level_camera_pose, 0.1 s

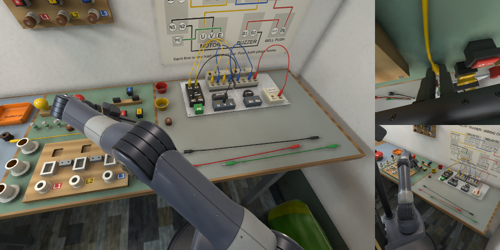R -211 526 416, 66 70 29, -40 0 92, 10. Base. Head 20 52. Camera 545, 0 79 61, 100 0 0
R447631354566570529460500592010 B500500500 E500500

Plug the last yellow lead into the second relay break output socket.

R449627354565571527462500592000
